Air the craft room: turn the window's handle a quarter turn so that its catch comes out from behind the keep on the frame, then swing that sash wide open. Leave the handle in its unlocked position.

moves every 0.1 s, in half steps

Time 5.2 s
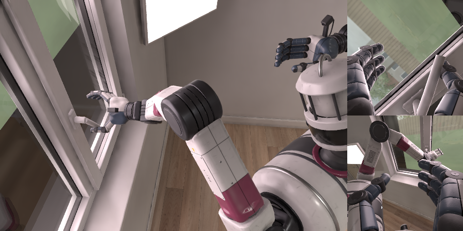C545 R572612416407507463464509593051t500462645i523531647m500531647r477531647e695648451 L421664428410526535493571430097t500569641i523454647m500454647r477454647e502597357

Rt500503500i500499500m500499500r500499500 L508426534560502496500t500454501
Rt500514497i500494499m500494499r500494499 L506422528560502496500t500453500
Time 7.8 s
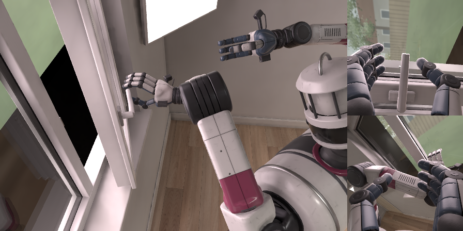C545 R533611432406497466470554579047t500467645i523531647m500531647r477531647e666629464 L455653435401500514500600500059t500530644i523454647m500454647r477454647e510600368

R392514531462510496500 L570516500498498498500t500517501
R391522527460510496500 L558548468498498496500t500510500
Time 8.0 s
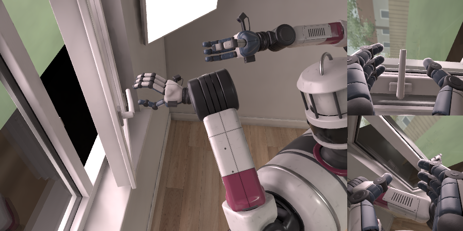C545 R522613435405495470474565571047t500467645i523531647m500531647r477531647e655627467 L463654436401501513501600500071t500543645i523454647m500454647r477454647e514600369

R391532517460512494500 L543572441496496494500e499508510
R394542504462512494500 L532578428496494494500
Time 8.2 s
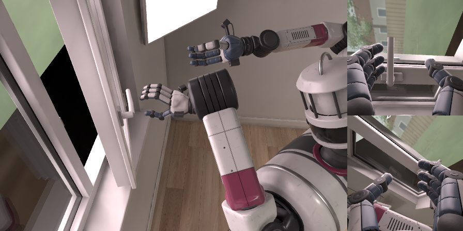C545 R507617438403493476479578559047t500467645i523531647m500531647r477531647e644628469 L469664428401503512503600498075t500547645i523454647m500454647r477454647e514601370

R400554496462512494500e400508508 L523576418496494492500
R405562494462514494500e400514502 L517572413496492492500
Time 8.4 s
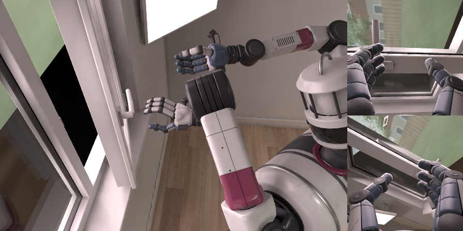C545 R496624438402492481483586548047t500467645i523531647m500531647r477531647e633629470 L471671419401506510506600497076t500547645i523454647m500454647r477454647e513602371

R407564488461514492500 L514564405495490490500e504504504
R409568484461514492500 L514556399496490492500e518498505
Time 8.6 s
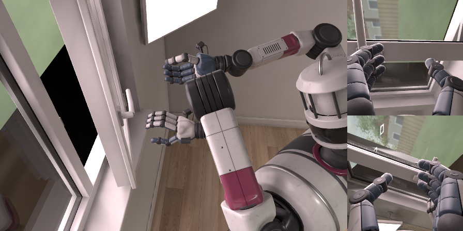C545 R486631436401493487488593536047t500467645i523531647m500531647r477531647e622631470 L472678409401509507509600496076t500548645i523454647m500454647r477454647e513602372

R413570481463514492500 L516544401498490494500e510498503
R415572479463516492500 L517534411500488494500
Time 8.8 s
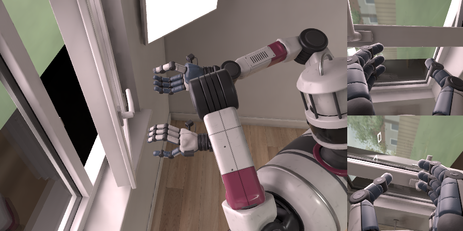C545 R477639434400494492492597523047t500467645i523531647m500531647r477531647e611635469 L475682398401511504510599495076t500548645i523454647m500454647r477454647e515602372

R419568479465516492500 L512524427500490496500
R429562478469514492500 L509516445498492498500
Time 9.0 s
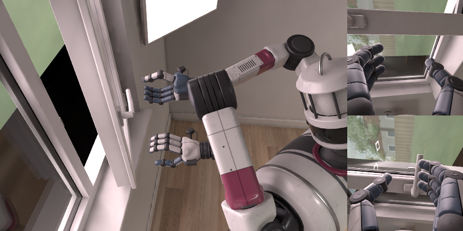C545 R468646432400497498496599511047t500467645i523531647m500531647r477531647e601639466 L476685391401512502512599496076t500548645i523454647m500454647r477454647e514603373

R447548483476512493500 L506510468
R463534488482508495500 L503504488
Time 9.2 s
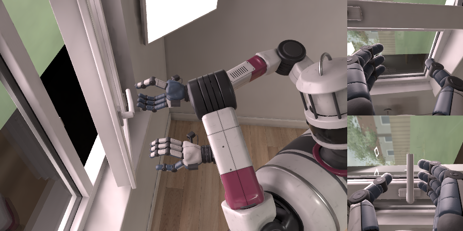C545 R464650431400498502499600505047t500467645i523531647m500531647r477531647e594642464 L476685389401512500512599495076t500548645i523454647m500454647r477454647e514603373

R478520495490506497500
R490508499 L500500500
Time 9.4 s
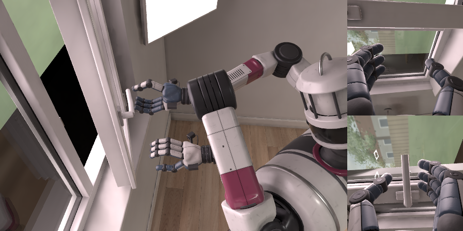C545 R461653430400500504500600500047t500467645i523531647m500531647r477531647e591644462 L476686388401512500512599495076t500548645i523454647m500454647r477454647e514603373

hold
hold
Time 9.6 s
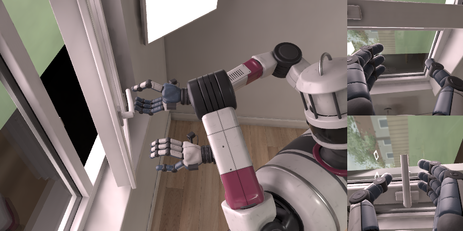C545 R461653430400500504500600500047t500467645i523531647m500531647r477531647e590644462 L476685388401512500512599495076t500548645i523454647m500454647r477454647e514603373

R498500500t500501500i500499500m500499500r500499500
R488500497t500505500i500495500m500495500r500495500
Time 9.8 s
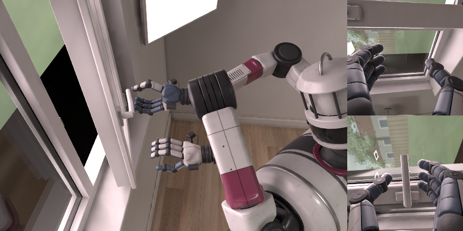C545 R460653430400500504500600500046t500467645i523531647m500531647r477531647e590644462 L476685388401512500512599495076t500548645i523454647m500454647r477454647e514603373

R474500494
R463500492498500500500t500505500i500495500m500495500r500495500
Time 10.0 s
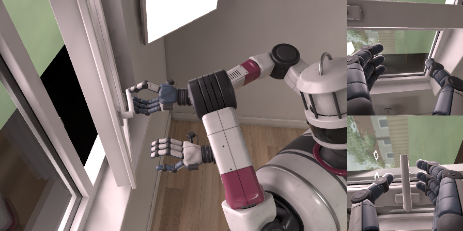C545 R457653429400500504500600500039t500470645i523527647m500527647r477527647e588644461 L476685388401512500512599495076t500548645i523454647m500454647r477454647e514603373

R459500490t500505500i500495500m500495500r500495500
R463498490t500505500i500495500m500495500r500495500
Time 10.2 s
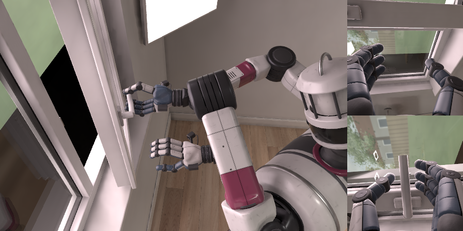C545 R453653429400500504500600499036t500472645i523525647m500525647r477525647e584645458 L476686388401512500512599495076t500548645i523454647m500454647r477454647e514603373

R472498494t500505500i500495500m500495500r500495500
R482500495t500505500i500495500m500495500r500495500
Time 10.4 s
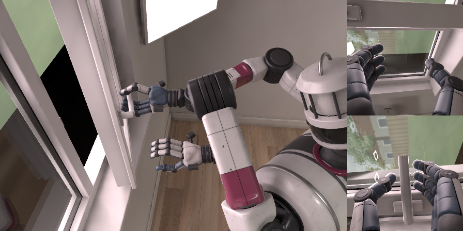C545 R450653428400500504500600499029t500475645i523522647m500522647r477522647e582645456 L476686388401512500512599495076t500548645i523454647m500454647r477454647e514603373

R488500497t500505500i500495500m500495500r500495500
Rt500505500i500495500m500495500r500495500
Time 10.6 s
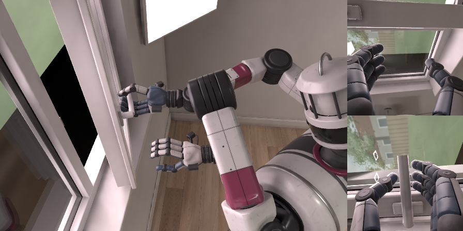C545 R449653427400500504500600499023t500478645i523519647m500519647r477519647e580645455 L476686388401512500512599495076t500548645i523454647m500454647r477454647e514603373

Rt500505500i500495500m500495500r500495500
Rt500505500i500495500m500495500r500495500
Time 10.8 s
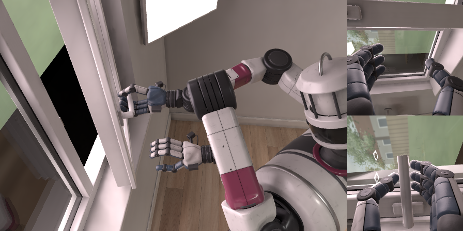C545 R449653427400500504500600499018t500481645i523516647m500516647r477516647e580645455 L476685388401512500512599495076t500548645i523454647m500454647r477454647e514603373

Rt500505500i500495500m500495500r500495500
Rt500505500i500495500m500495500r500495500
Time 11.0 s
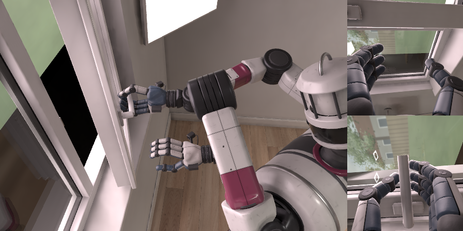C545 R449653427400500504500600499013t500483645i523514647m500514647r477514647e580645455 L476685388401512500512599495076t500548645i523454647m500454647r477454647e514603373

R502500502t500505500i500495500m500495500r500495500
R510500503500498500500t500505500i500495500m500495500r500495500
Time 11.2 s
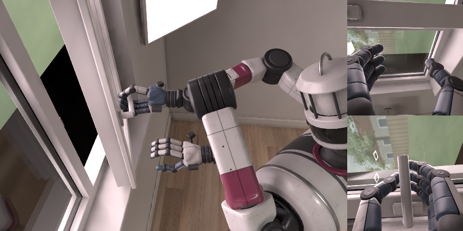C545 R449653428400500504500600500007t500486645i523510647m500510647r477510647e580645455 L476686388401512500512599495076t500548645i523454647m500454647r477454647e514603373

R520500507500496500500t500505500i500495500m500495500r500495500
R535500514500492500500t500505500i500495500m500495500r500495500
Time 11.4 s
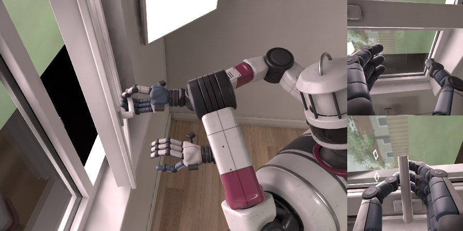C545 R452653428400500502500600500001t500489645i523510648m500508647r477508647e582645457 L476686388401512500512599495076t500548645i523454647m500454647r477454647e514603373

R547500521500488500500t500505500i500499500m500496500r500496500
R568498532500484500500t500507497i500492496m500497498r500497498
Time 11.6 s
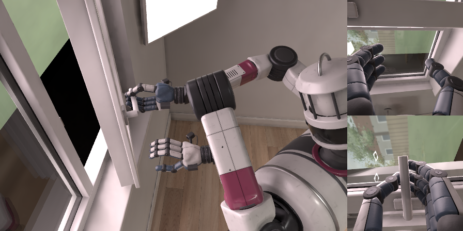C545 R457653430400500497500600500001t500488646i523511649m500507648r477505647e587646461 L476686388401512500512599495076t500548645i523454647m500454647r477454647e514603373

R585498545500482500500t500519490i500486493m500491495r500492496
R589500555500482500500t500529481i500478489m500484491r500487492
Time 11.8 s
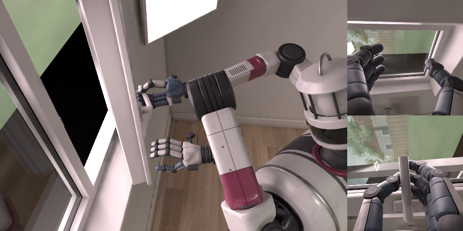C545 R463653433400500492500600499000t500490645i523511648m500506646r477503645e596647466 L476686388401512500512599495076t500548645i523454647m500454647r477454647e514603373

R584500559500480502500t500530480i500477488m500483491r500487493
R578502559500480502500i500480490
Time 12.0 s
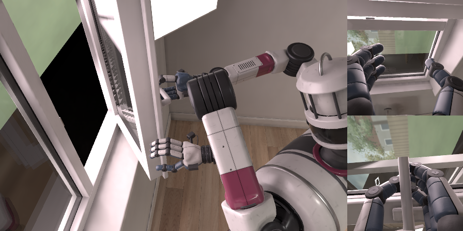C545 R474653441401500483500600499000t500499641i523496641m500509647r477493639e606650471 L476686388401512500512599495076t500548645i523454647m500454647r477454647e514603373

R576502563500480500500t500523484i500491496m500480491
R572498566502478500500t500520486i500496499r500498500
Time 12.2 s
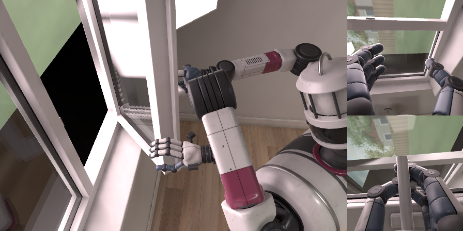C545 R482653447403500476500600499000t500504638i523492639m500511648r477491638e615653474 L476685388401512500512599495076t500548645i523454647m500454647r477454647e514603373

R568500570502478500500m500476490
R563500574500478500500t500515489i500496498m500475489r500499500
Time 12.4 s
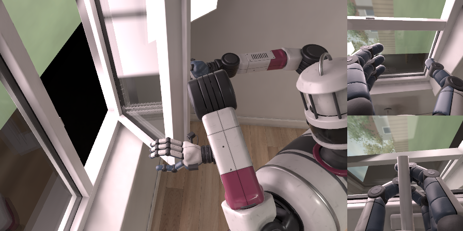C545 R489653454405500468500600500000t500504638i523492640m500512648r477490639e622655476 L476686388401512500512599495076t500548645i523454647m500454647r477454647e514603373

R559500581500480500500r500499500e543530507
R555500585500480500500r500499500e530526504
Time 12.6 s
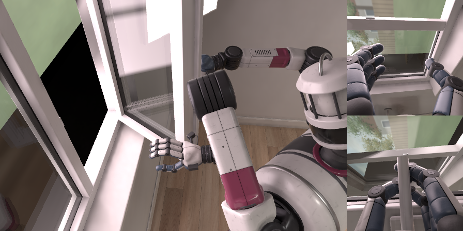C545 R495653462408500461500600500000t500504638i523492640m500512648r477490639e627658477 L476685388401512500512599495076t500548645i523454647m500454647r477454647e514603373

R551500587500480500500t500516489r500499500
R543500584500482502500i500496498m500474488
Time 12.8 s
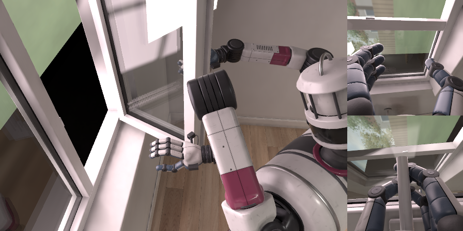C545 R501653471411500455500600500000t500504638i523491640m500512648r477489639e629660477 L476685388401512500512599495076t500548645i523454647m500454647r477454647e514603373

R533500576500484502500t500517488r500498499
R524498565500484500500t500517488i500496499m500473488
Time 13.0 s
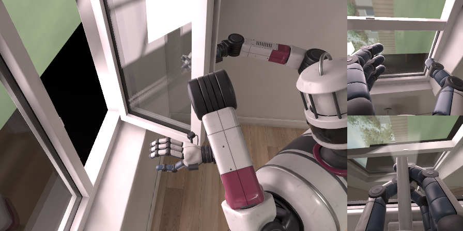C545 R503653477413500451500600500000t500505639i523490639m500512649r477489639e628661477 L476685388401512500512599495076t500548645i523454647m500454647r477454647e514603373

R519498553500488500500m500472488r500498500
R513500541500492500500t500518487i500496499m500471487r500498500
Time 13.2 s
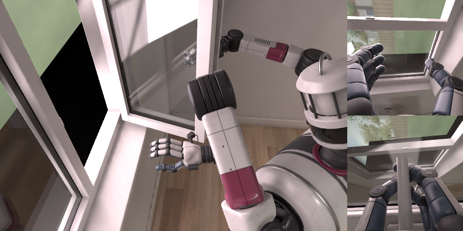C545 R506653484416500446500600500000t500504640i523489640m500513649r477487638e625661477 L476686388401512500512599495076t500548645i523454647m500454647r477454647e514603373

R510500529500492500500t500520486i500495498m500469487r500497500
R507500520t500519487i500496499m500470487r500498500
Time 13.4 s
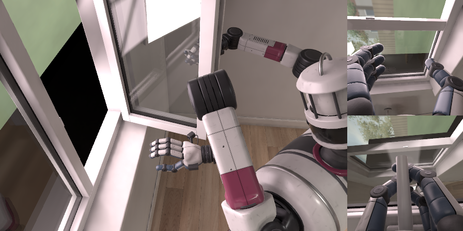C545 R507653486418500443500600499000t500504640i523487639m500513650r477486639e622660476 L476685388401512500512599495076t500548645i523454647m500454647r477454647e514603373

R503500514500498500500t500514491i500500501m500473489r500502502
Rt500509494i500504503m500477491r500505504
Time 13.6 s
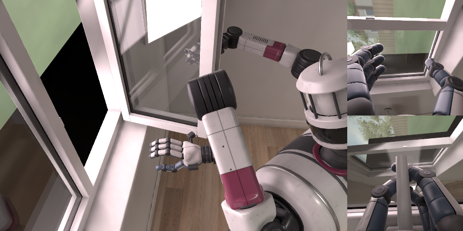C545 R507653488418500443500600499000t500504641i523487640m500513650r477486639e621660476 L476685388401512500512599495076t500548645i523454647m500454647r477454647e514603373

Rt500503497i500507504m500481493r500508505
Rt500498500i500509505m500485495r500509505
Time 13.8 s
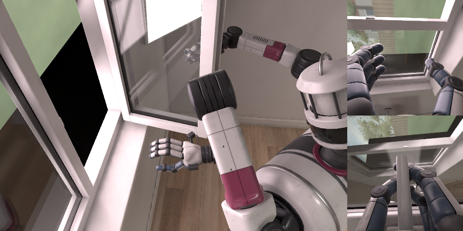C545 R507653488418500443500600499000t500502642i523491642m500512650r477491643e620660476 L476685388401512500512599495076t500548645i523454647m500454647r477454647e514603373

R500500500t500489503i500514505m500494497r500514505
hold
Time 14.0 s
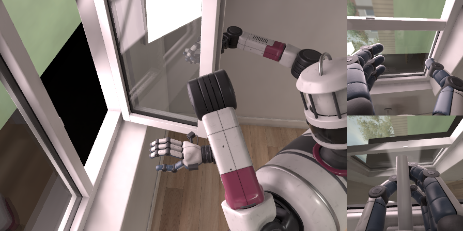C545 R507653488418500443500600499000t500497644i523499645m500510650r477498646e621660476 L476686388401512500512599495076t500548645i523454647m500454647r477454647e514603373

Rt500488502i500512503m500500498r500512503
R502500502t500480501i500520502m500514500r500519502
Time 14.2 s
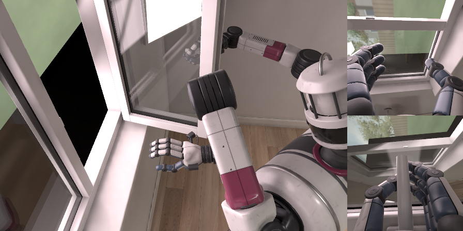C545 R507653488418500443500600499001t500490645i523505647m500509648r477505647e621660476 L476685388401512500512599495076t500548645i523454647m500454647r477454647e514603373

R502500504t500472499i500526500m500520499r500527500
R502500504t500474499i500521499m500524499r500521499
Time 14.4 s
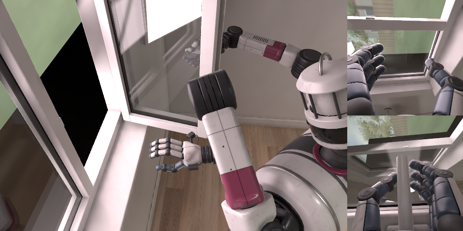C545 R507653488418500443500600499030t500475646i523521647m500523648r477521648e621660476 L476685388401512500512599495076t500548645i523454647m500454647r477454647e514603373

R502500502t500483499i500518499r500518499
R502500504
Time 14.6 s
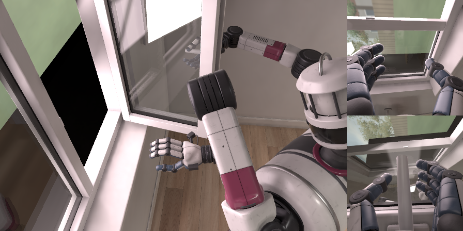C545 R508653489418500443500600499051t500465645i523530647m500533647r477530647e621660476 L476685388401512500512599495076t500548645i523454647m500454647r477454647e514603373

R509500509
R515500517t500499500m500501499
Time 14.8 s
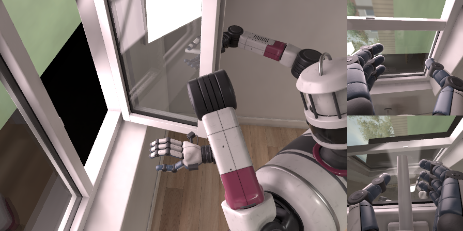C545 R508653489418500443500600499054t500463645i523534647m500535647r477533647e621660476 L476686388401512500512599495076t500548645i523454647m500454647r477454647e514603373

R524500533
R535500546t500501500m500499499r500501500
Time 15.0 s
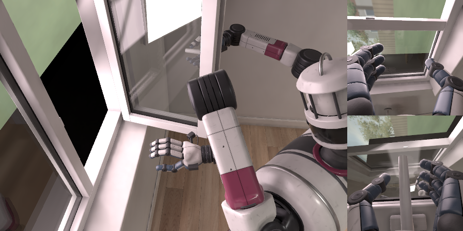C545 R512653494418500443500600499054t500463645i523534647m500535647r477534647e621660476 L476685388401512500512599495076t500548645i523454647m500454647r477454647e514603373

R546500557
R554500565500502500500
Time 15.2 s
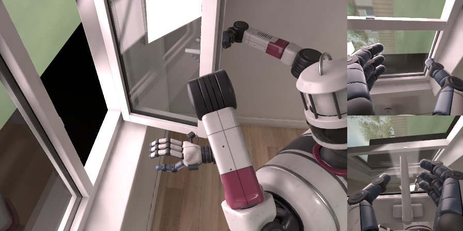C545 R517653500417500444500600500053t500464645i523534647m500534646r477534647e620660476 L476685388401512500512599495076t500548645i523454647m500454647r477454647e514603373

R556500563500506500500
R549500555500506500500
